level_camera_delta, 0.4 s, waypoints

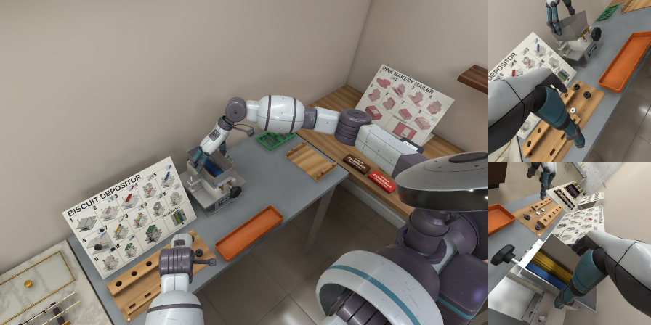R -100 998 948, -12 98 14, -76 0 -66, 110, tips 22 -8 153, 34 124 154, 9 121 155. L -154 1065 531, 0 100 0, 21 0 -98, 79, tips 21 10 153, 22 -124 154, 9 -54 92. Base. Camera 2052, 3 73 68, 100 -4 0

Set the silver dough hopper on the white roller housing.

R500500500500500500491t500501500i500501500m500501500 L493511507500465501481t500489500i500517501m500500500 B500500500
